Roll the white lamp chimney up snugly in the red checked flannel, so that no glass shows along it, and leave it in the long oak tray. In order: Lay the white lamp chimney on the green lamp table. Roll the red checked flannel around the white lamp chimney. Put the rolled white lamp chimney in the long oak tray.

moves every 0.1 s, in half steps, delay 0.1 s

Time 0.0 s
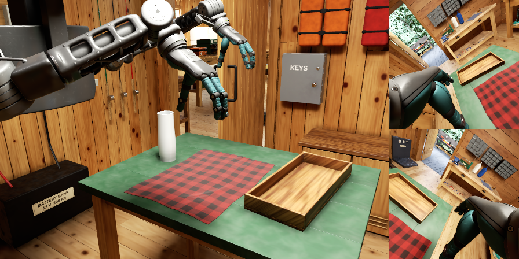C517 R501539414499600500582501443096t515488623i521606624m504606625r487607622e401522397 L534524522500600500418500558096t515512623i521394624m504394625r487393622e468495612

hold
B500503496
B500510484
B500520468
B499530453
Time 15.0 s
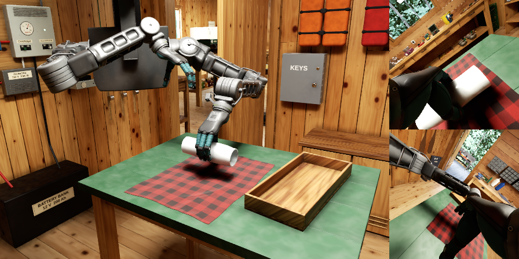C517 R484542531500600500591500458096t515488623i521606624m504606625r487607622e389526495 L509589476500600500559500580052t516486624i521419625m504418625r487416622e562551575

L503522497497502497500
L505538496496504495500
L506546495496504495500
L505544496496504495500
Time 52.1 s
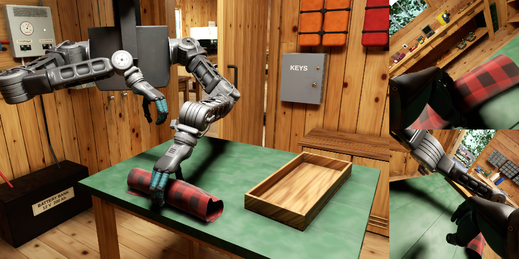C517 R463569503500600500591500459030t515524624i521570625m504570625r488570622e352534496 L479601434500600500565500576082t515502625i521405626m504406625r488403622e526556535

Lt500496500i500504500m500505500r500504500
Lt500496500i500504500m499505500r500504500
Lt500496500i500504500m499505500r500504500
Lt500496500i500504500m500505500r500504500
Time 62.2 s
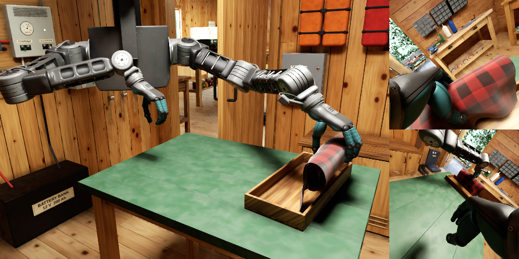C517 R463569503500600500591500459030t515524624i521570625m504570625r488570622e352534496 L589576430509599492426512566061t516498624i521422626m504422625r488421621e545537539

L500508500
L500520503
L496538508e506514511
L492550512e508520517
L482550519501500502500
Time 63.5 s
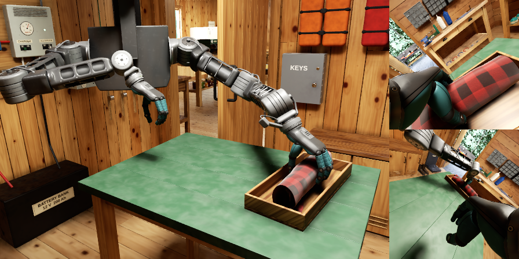C517 R463569503500600500591500459030t515524624i521570625m504570625r488570622e352534496 L577596442503600497425504567061t516498624i521422626m504422625r488421621e550549551

L497508503
hold
hold
hold
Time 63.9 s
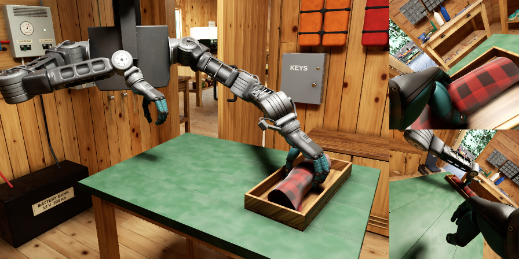C517 R463569503500600500591500459030t515524624i521570625m504570625r488570622e352534496 L576598443500600500425500567061t516498624i521422626m504422625r488421621e550550551

hold
Lr500503500
L498498501t500478500i500508499m500499500r500498501
L497498503t499495501i500492501m500489501r500488501
L498498504t499506500i500481500m500482500r500481500
L498498504t499511499i500481499m500482499r500483499
L497498503t500512499m500489499r500490499
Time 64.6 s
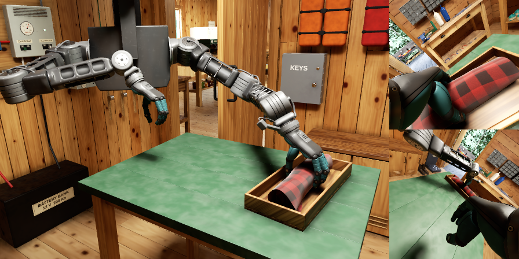C517 R463569503500600500591500459030t515524624i521570625m504570625r488570622e352534496 L575598443500600500425500567067t515495625i521414627m504412626r488411623e550550551

L495494504t500505499i500496499
L495484504t500501500
L498466501t500499500m500501500
L498446501
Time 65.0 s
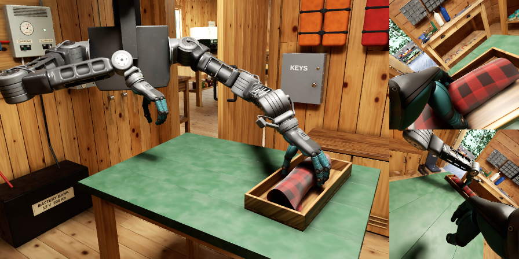C517 R463569503500600500591500459030t515524624i521570625m504570625r488570622e352534496 L574597444501600500425500567090t515506624i521401625m504401625r488401622e551550552

L495430504e515476503
L490424510e518474506
L479420519e519476511
L470418527
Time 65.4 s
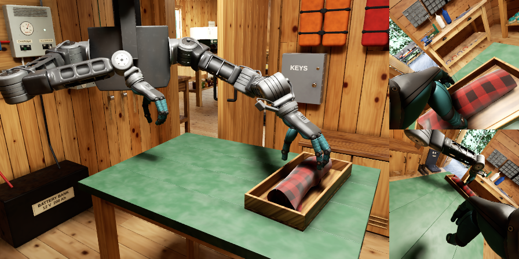C517 R463569503500600500591500459030t515524624i521570625m504570625r488570622e352534496 L573583445501600500425501567088t515505624i521401625m504402625r488401622e554545553

L472430525
L479450519
L489474509
hold
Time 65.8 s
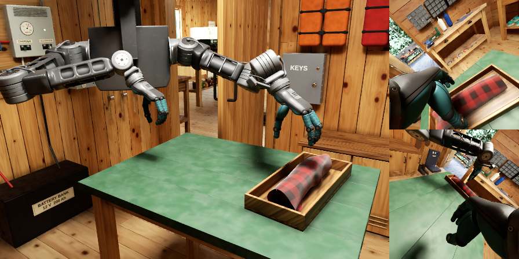C517 R463569503500600500591500459030t515524624i521570625m504570625r488570622e352534496 L568568450501600500425501567088t515505624i521401625m504402625r488401622e557542556

hold
hold
L500500500
hold
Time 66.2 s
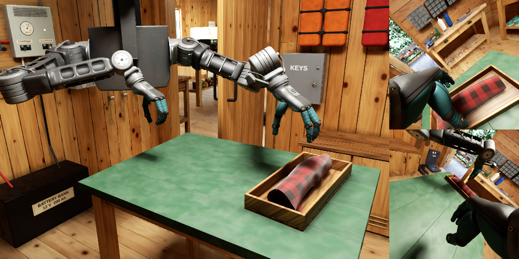C517 R463569503500600500591500459030t515524624i521570625m504570625r488570622e352534496 L567567450500600500425500567088t515505624i521401625m504402625r488401622e557541556

hold
hold
hold
hold
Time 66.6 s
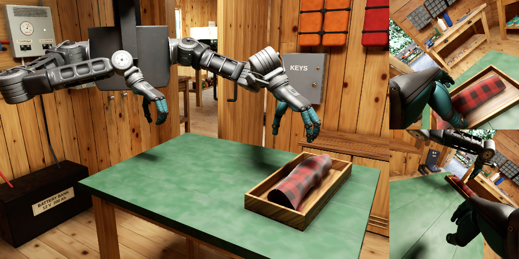C517 R463569503500600500591500459030t515524624i521570625m504570625r488570622e352534496 L567567450500600500425500567088t515505624i521401625m504402625r488401622e557541556

done
